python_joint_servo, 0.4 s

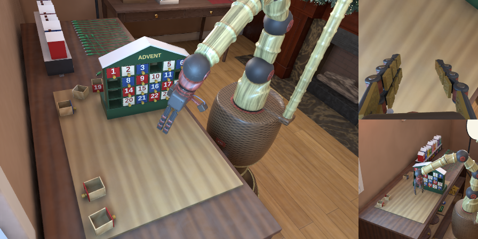R joints -3 -5 39 88 -20 57 87, 556 -53 131, 4 -29 -96, -96 -28 5, 59. Torso joints 134. Camera 1096 444 778, -58 -48 -65, -70 70 11
arm.servo_j([-0.048, -0.082, 0.685, 1.544, -0.349, 0.994, 1.517])
arm.gripper.move(0.059)
torso.move(0.134)

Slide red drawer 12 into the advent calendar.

arm.servo_j([-0.072, 0.100, 0.635, 1.373, -0.281, 0.869, 1.094])
